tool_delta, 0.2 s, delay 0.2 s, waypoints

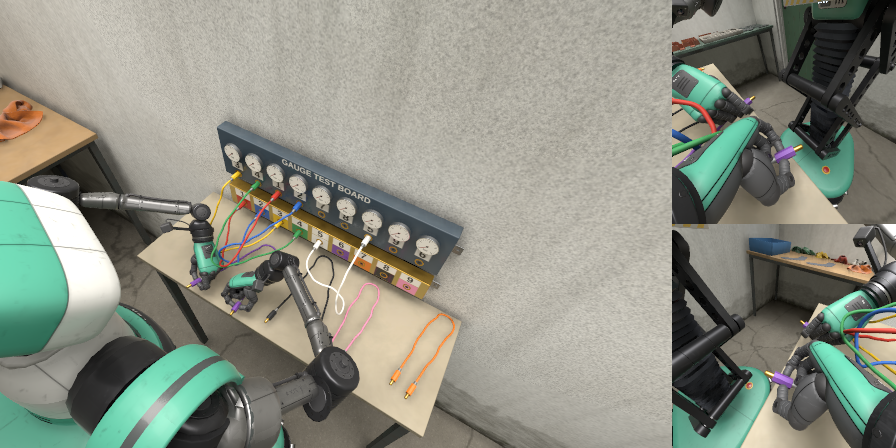R -207 929 427, -17 88 -44, -93 0 37, 4, tips 17 33 106, 18 60 109, 6 44 66, -10 42 59, -22 40 53. L -341 937 504, -35 89 -29, -66 -1 75, 2, tips 18 -35 105, 18 -60 106, 7 -45 63, -10 -43 55, -22 -42 51. Base. Camera 967, 7 77 63, 100 -8 0

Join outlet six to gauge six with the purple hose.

R499501499500500500496t501502499i501497497m500499501r500499500l501501499 L515497495501501500498t501489494i502512493m500500501r500500500l500500500 B500500500
